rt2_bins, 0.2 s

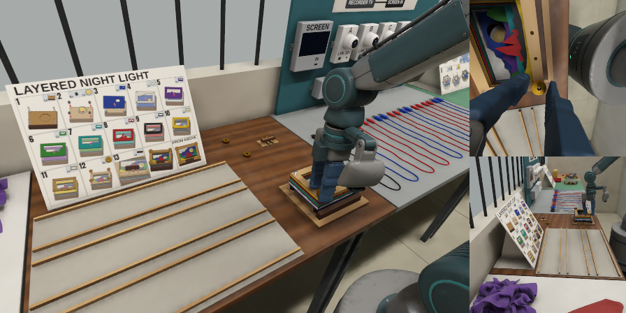R 310 79 85, -15 2 -99, -99 9 15, 33. Base. Camera -65 399 503, 78 -21 -59, -22 -97 5

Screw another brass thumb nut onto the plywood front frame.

0 130 122 128 129 127 220 161 128 128 128
